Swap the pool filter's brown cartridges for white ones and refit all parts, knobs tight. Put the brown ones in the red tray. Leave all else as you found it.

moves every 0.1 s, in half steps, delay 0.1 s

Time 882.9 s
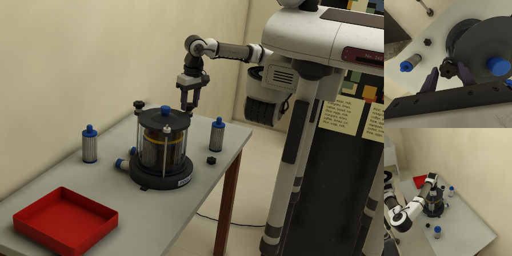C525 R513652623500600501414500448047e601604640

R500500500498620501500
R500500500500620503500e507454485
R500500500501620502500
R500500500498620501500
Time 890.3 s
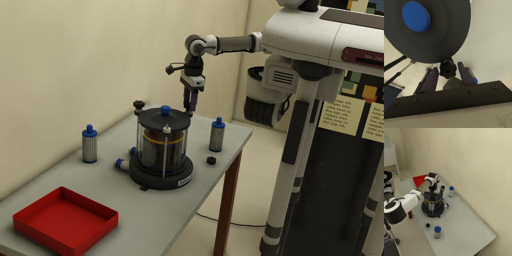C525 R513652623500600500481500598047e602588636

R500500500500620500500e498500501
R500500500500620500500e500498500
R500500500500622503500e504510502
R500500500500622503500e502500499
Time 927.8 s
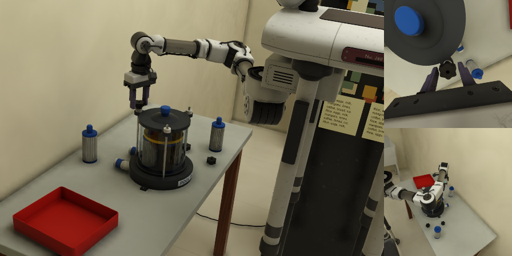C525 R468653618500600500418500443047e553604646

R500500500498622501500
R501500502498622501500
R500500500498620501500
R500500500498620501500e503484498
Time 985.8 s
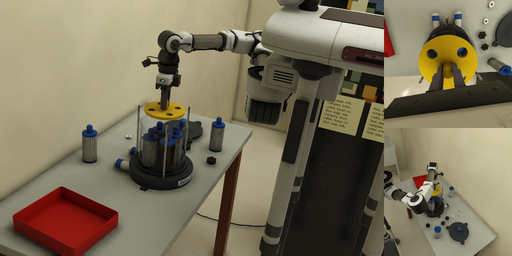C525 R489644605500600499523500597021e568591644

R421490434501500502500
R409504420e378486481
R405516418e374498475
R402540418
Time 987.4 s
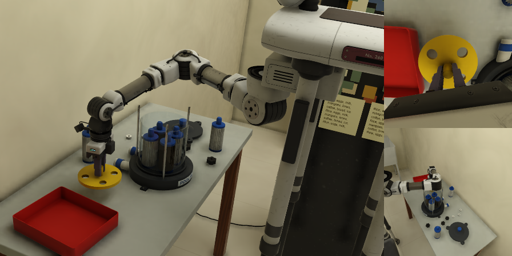C525 R443699565500600500523500597021e506616624

R500556500
R500534500
R501520502
R500508500
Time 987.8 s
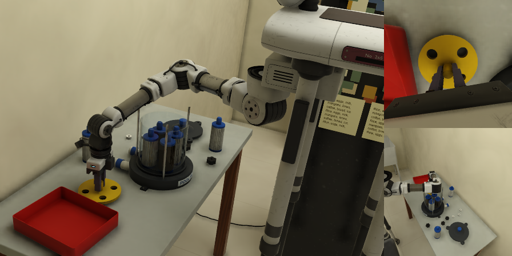C525 R443710565500600500523500597021e505621623

hold
R500500500
hold
R500500500498500501519
hold
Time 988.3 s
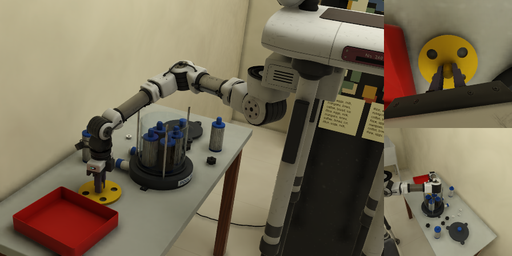C525 R443711565500600500523500597021e505621623

hold
hold
hold
hold
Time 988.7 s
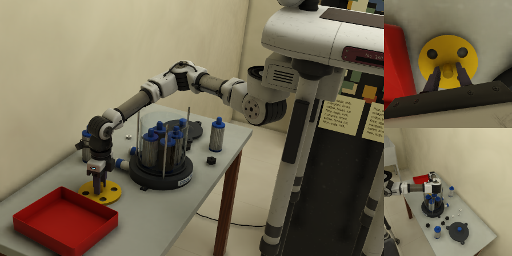C525 R443711565500600499523501597040e505621624

hold
hold
R500486500
R500466500
R500436500
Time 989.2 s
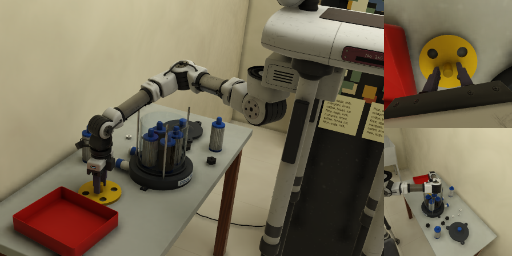C525 R443707565500600499523501597040e506619624

R502414499
R500400500
R503398500502500499497
R508398504502502499500
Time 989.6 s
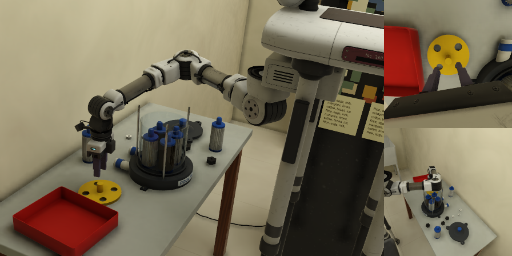C525 R443688565500600500523500597040e508609625

R517398507500504500500
R541396523500510500500
R567400538500516500500
R593412554499520498500e599450550
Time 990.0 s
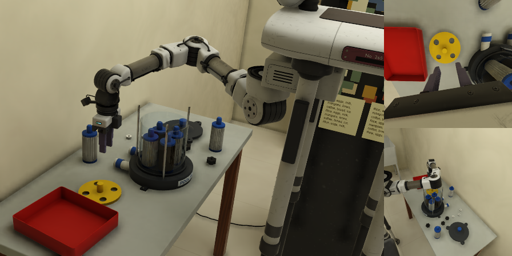C525 R451666570499600500530500596037e517596630

R609430563499524498500e615462551
R616458567500528497500
R616482567500528497500
R616498567499528498500
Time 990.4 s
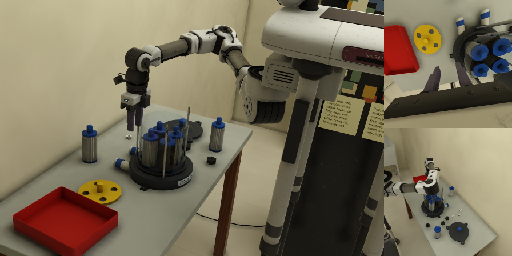C525 R474655583499600500547500588037e543589641

R613502565499526498500
R596504555499522498500
R572506542500516497500
R542522524500510497500
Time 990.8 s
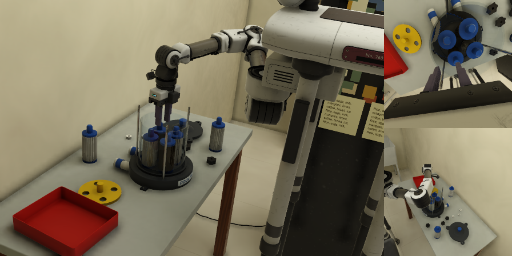C525 R494656595499600500560500580037e569589644

R520540510
R506562505500502500500
R502574503e494540512
R500562500
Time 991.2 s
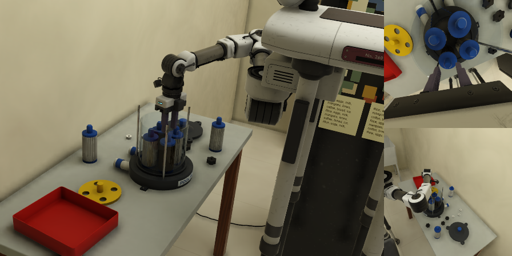C525 R496667596500600500562500578037e571595645

R499538498500500500463
R500516500
R500504500
hold
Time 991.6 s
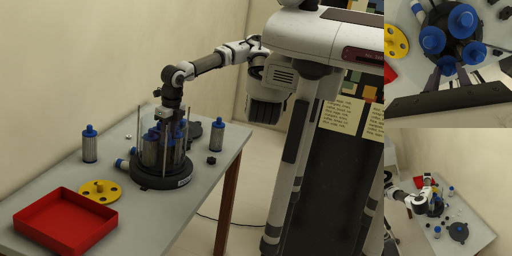C525 R496672596500600500562500578023e570597646

hold
hold
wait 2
R500486500
R500468500
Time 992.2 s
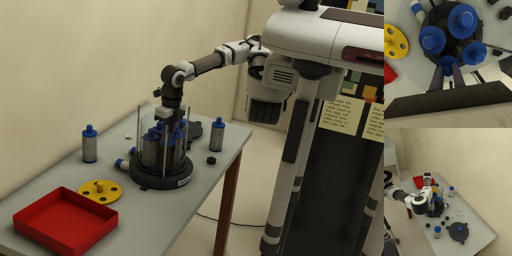C525 R496672596500600500562500578021e570597646

R500440500
R500416500
R500404500
R499400498
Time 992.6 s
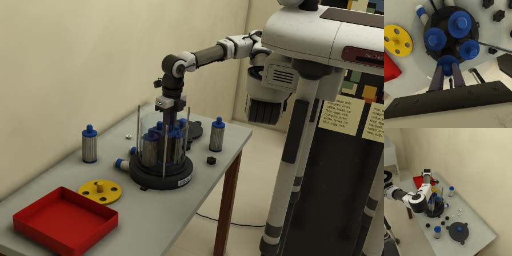C525 R496658596500600500562500578021e573589644

R499400498
R499400498
R500400500
R500402500
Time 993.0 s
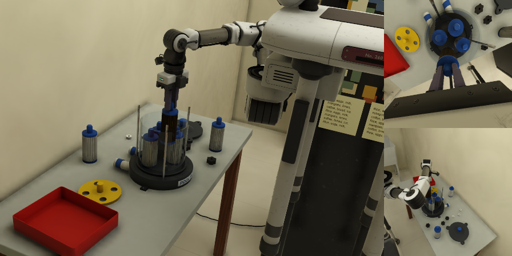C525 R496637596500600500562500579021e575581640

R498404497
R493412493e485474489
R478434479e454494501
R460458465e430498501
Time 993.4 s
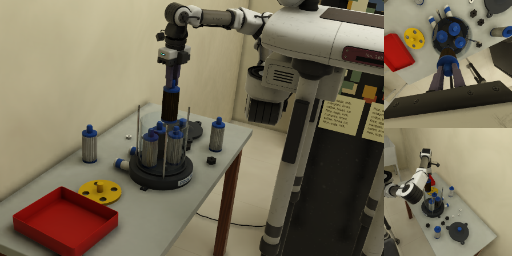C525 R495618595500600500562500578021e571576638

R436480445e402494494
R417494429e377498487
R406504417e364504479
R404512417500500503500e364516472
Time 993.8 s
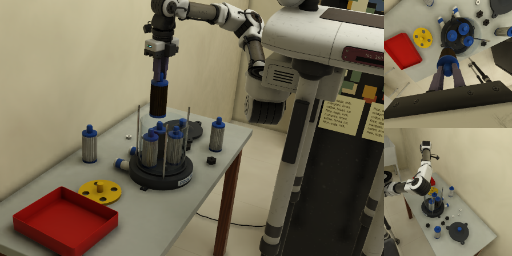C525 R481614583501600500562500579021e546575635

R404534417e373518463
R402560415e383520456
R402582415
R401594416
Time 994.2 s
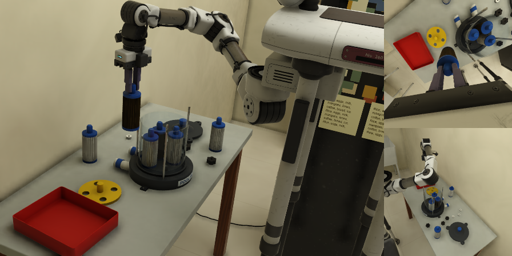C525 R461623565501600500562500578021e521579626

R402600418
R402602418
R401600416
R401600416498500504500
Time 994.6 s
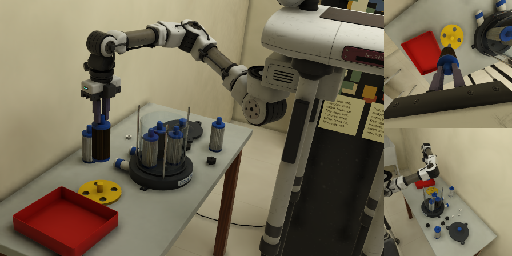C525 R441644547501600500562499578021e499588610

R406600420
R414602428
R434600446
R456598465
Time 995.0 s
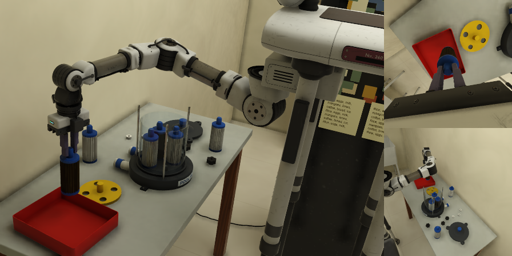C525 R422665531500600500562500578021e485601593

R477580485
R490560497
R497538502
R501522502
